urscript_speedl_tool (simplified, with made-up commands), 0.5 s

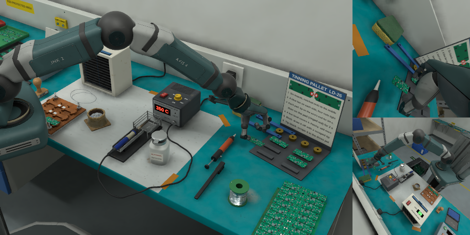R 263 887 1096, 16 95 -27, 85 0 52, 33, tips 16 13 112, 16 78 110, 6 44 74. Base. Camera 917, 0 60 80, 100 0 0

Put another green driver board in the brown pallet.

speedl(in_tool([0.002, 0.004, 0.003, 0.00, -0.01, -0.01]), a=5)
rq_move(209)
set_thumb([0.002, 0.014, 0.001])
set_index([0.001, -0.017, 0.001])
set_middle([0.000, 0.000, 0.000])
set_base([0.000, 0.000, 0.000])
